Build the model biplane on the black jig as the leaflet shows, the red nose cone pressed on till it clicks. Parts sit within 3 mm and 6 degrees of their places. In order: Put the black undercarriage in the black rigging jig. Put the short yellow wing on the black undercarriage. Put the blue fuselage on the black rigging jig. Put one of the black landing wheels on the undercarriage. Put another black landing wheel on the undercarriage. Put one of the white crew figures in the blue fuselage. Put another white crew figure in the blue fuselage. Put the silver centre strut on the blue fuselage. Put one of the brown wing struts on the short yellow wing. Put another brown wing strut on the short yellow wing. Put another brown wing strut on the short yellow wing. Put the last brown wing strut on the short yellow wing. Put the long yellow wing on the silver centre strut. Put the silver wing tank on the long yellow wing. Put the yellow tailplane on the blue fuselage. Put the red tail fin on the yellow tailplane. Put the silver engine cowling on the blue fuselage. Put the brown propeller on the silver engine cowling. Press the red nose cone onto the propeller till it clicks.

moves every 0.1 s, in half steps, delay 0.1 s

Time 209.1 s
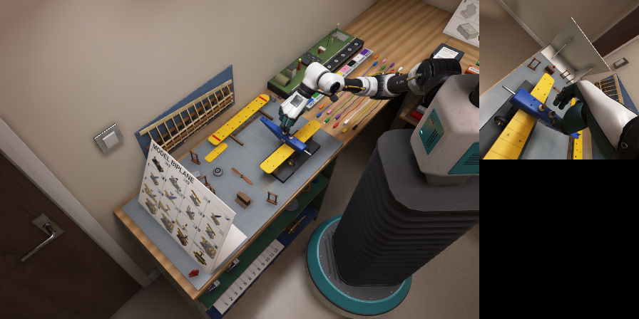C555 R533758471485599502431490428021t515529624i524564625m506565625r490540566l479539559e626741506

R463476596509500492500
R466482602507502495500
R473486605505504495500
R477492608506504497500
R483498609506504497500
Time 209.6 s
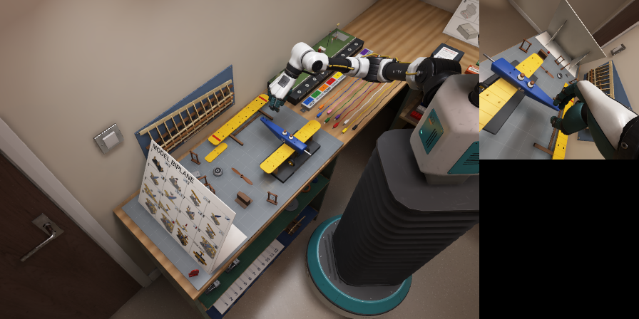C555 R524754497490599507430498428021t515529624i524564625m506565625r490540566l479539560e620728515

R485508608504506497500
R492520601502506498500
R497536594502506500500
R501552585502506502500
R507564580502508502500
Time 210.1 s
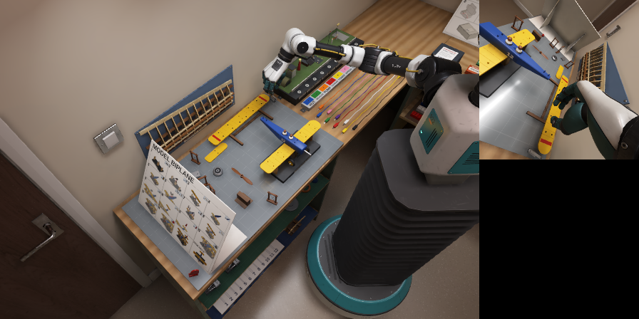C555 R522760522492599510427501431021t515529624i524564625m506565625r490540566l479539560e617724517

R510574575502508502500
R511576569502508502500
R511572559500506502500
R509564547500506502500
R506550533
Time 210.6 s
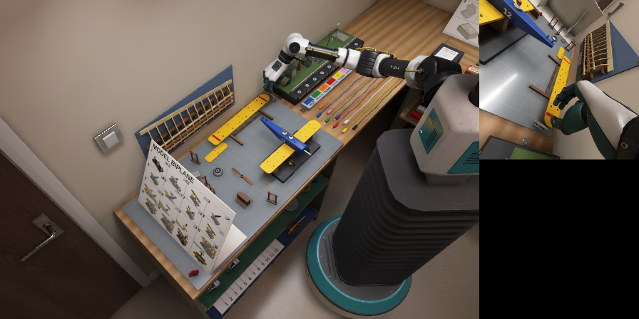C555 R523778540492599510423500436021t515529624i524564625m506565625r490540566l479539560e613727514

R506538519
R503522508
R502510502
R502500498
R504498497
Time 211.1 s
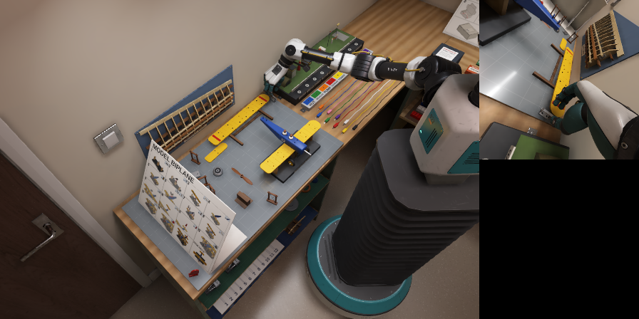C555 R524786544492599510423500437021t515529624i524564625m506565625r490540566l479539560e610728512

hold
hold
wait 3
R504494497
hold
R504494497
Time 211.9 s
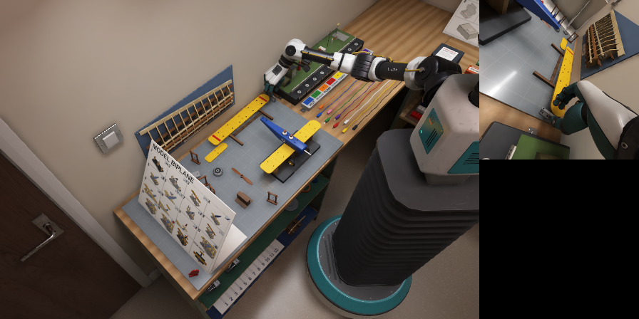C555 R524786544492599511422500437021t515529624i524564625m506565625r490540566l479539560e611728512

hold
hold
R503504495500504502500
R503514495502506502500
R503522495
R501524496500502500500
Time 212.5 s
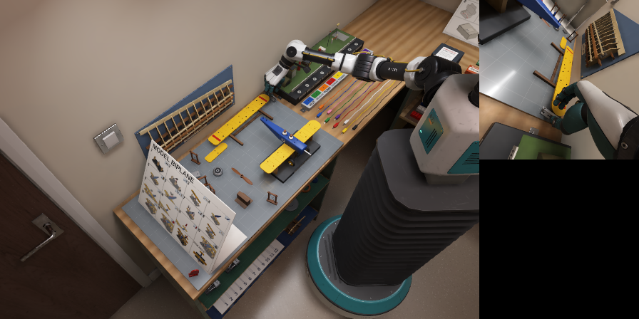C555 R524788544491599511421500439021t515529624i524564625m506565625r490540566l479539560e612729512

R502522498500502500500
R502516498
R502508498
hold
hold
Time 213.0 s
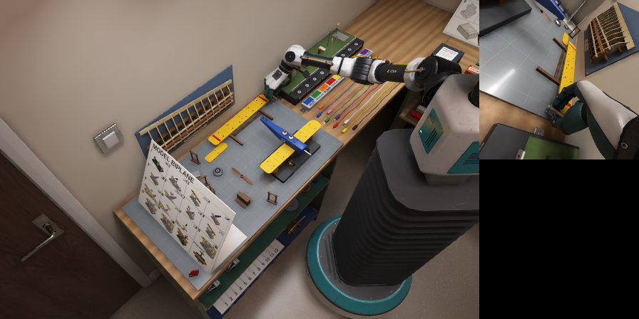C555 R524793544492599511420500440021t515529624i524564625m506565625r490540566l479539560e610730510

hold
Rt500505500i500496500m500495500
hold
Rm500495500
Rt500504500i500496500m500494500
Rt500504500i500496500m500494500
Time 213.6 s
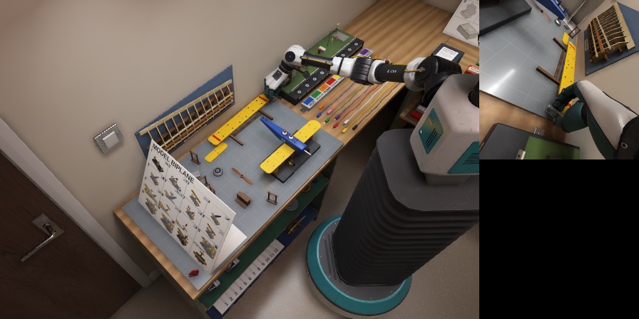C555 R524793544491599511420500440011t515534624i524560625m506559626r490540566l479539560e610730510

Rt500504500i500496500m500494499
Rt500504500i500496500m500494499
Rt500501500i500496500
Ri500499500m500499500
Rt501507498i499499499m499498499r500501499l500501499
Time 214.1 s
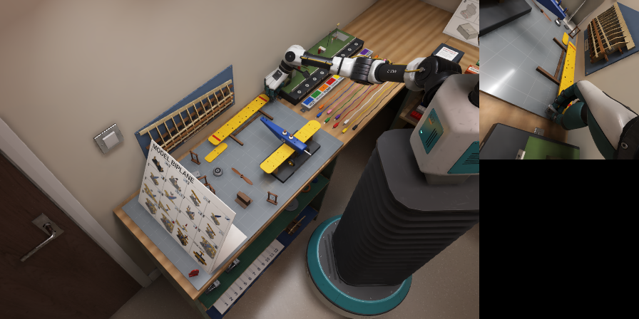C555 R524793544491599511420500440004t515535625i524555626m507553626r490540566l479539560e610730510

Rt501512496i499497499m499497498r500500497l501500497
Rt501515495i498495498m499494497
Rt501513496r500500497l501501497
Ri499494497m500493496r500500497l501500497
Ri499494498
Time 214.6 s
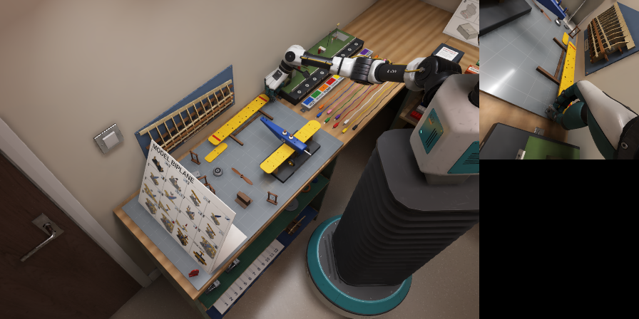C555 R524793544491599511420500440002t515538624i523556625m506554626r491540563l479540556e610730510

Rr500500497l500500498
hold
Rr499500497l500500498
R501492496
R502488498r500501498l500501498
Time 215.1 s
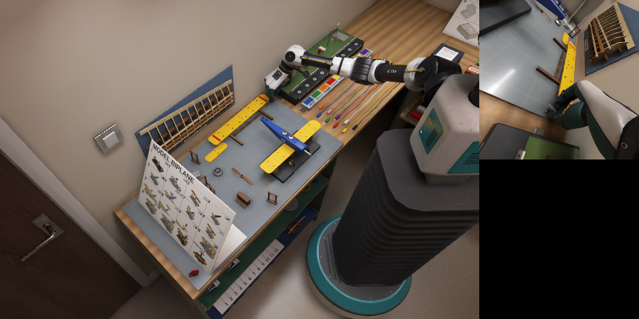C555 R524793544491599511420500440002t515538624i523555625m507553625r490540559l479539553e610730510

R502476498
R504462497
R503442495r499501499l500501499
R504426497
R502418498
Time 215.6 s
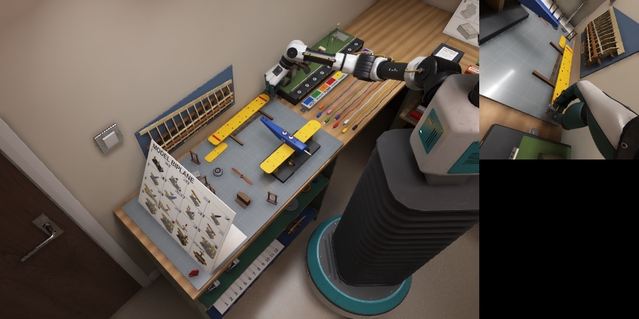C555 R524783544491599512420500440002t515538624i523555625m507553625r490541557l478541551e614727514

R502422498t500512496r500501499l500501499
R500436498498498500500
R500452498
R500474498
R502488498
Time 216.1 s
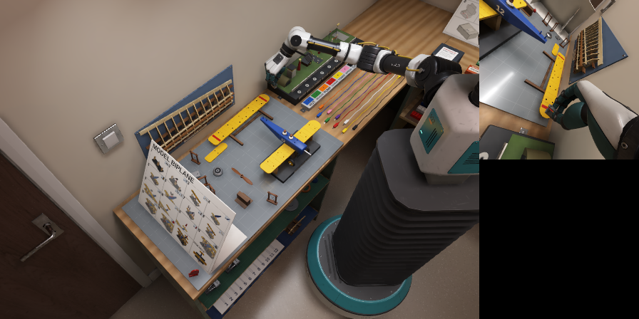C555 R524769544491599511421500439002t515538624i523555625m507553625r490542556l478542551e616722518

hold
hold
B499503498
B495510491
B490522481
B485533471
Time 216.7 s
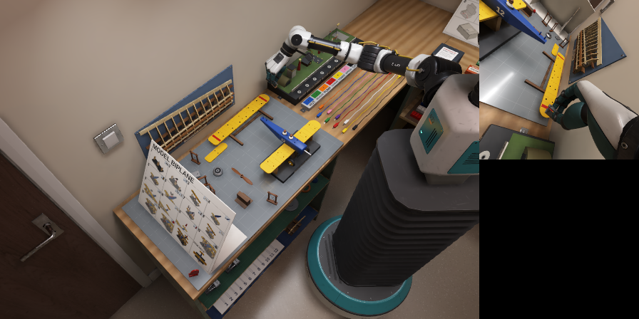C555 R527770545492599510420500440002t515538624i523555625m507553625r490542556l478542551e621722515

B482542464
B479549459
R503494495 B478552456
B479551456
B481546460
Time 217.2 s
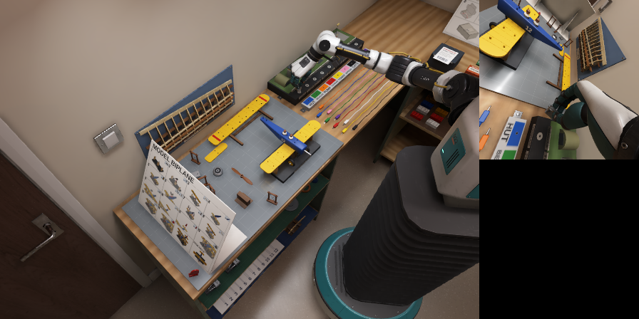C555 R558769534493599512412500452002t515538624i523555625m507553625r490542556l478542551e647722492

B483541464
B486532472
B490522481
B495510491
hold
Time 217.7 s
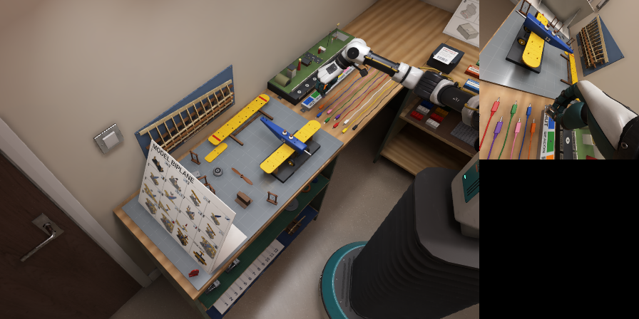C555 R579769524494599513408499461002t515538624i523555625m507553625r490542556l478542551e660722476

hold
hold
hold
hold
hold
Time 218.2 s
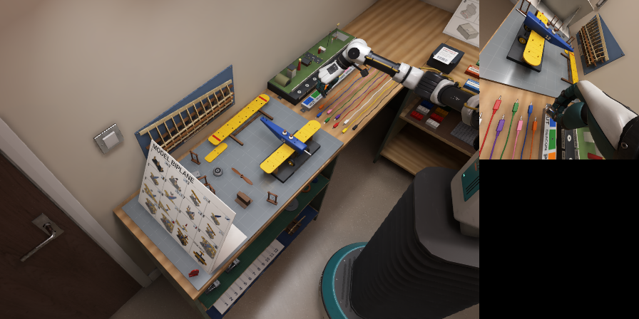C555 R578770526494599512408499461002t515538624i523555625m507553625r490542556l478542551e661722477

hold
hold
hold
hold
hold
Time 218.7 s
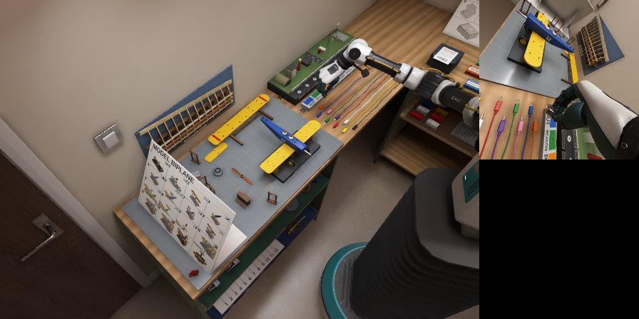C555 R579769525494599513408500461002t515538624i523555625m507553625r490542556l478542551e661722476

hold
hold
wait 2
R496494489500504500500
R490492477500510500500
R481488461502518502500
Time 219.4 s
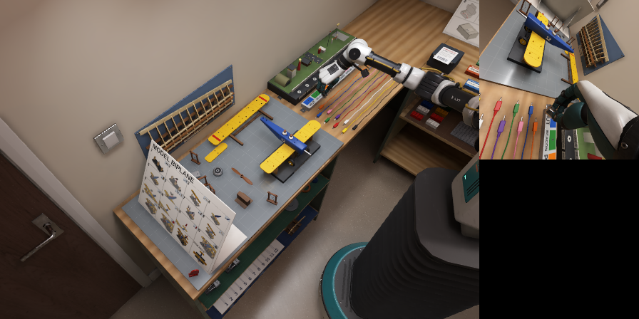C555 R578769524494599512407499463002t515538624i523555625m507553625r490542556l478542551e662722476

R474486448502524502500
R465482429501530504500
R456482419501536504500
R451480411501540504500t499512496i500496499r500501499
R449480410500542502500
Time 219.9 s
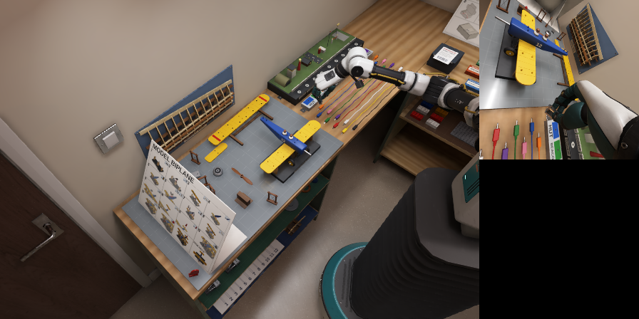C555 R570766510495599515401498486002t515538624i523555625m507553625r490542556l478542551e667729472

R449480412500542502500
R447480410503542504500
R447478412503542504500
R449478412503542504500
R451478413502542502500
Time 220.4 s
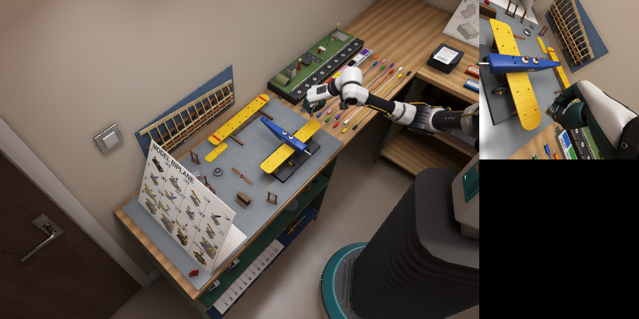C555 R558761488498599516403494522002t514538624i524555626m507554625r490543556l478542550e648750449

R451478411502542502500
R449478412502542502500
R452480415502540502500
R457486422502536502500
R465494433502532502500
